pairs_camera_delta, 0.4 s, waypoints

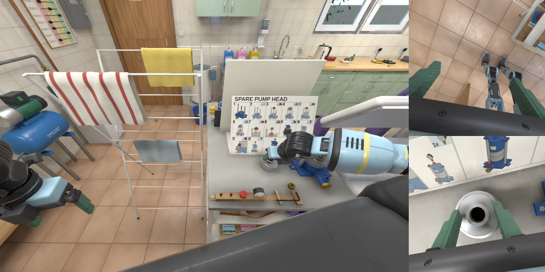R 314 103 656, 0 35 93, 100 1 0, 52. L -361 201 357, 0 75 66, 97 -16 19, 110. Base. Head -14 41. Camera 566, 0 -75 -66

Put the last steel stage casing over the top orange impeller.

R: position x=+0 y=+1 z=+1 grip=-40 | base forward=+0 left=+0 turn_left=+0.0
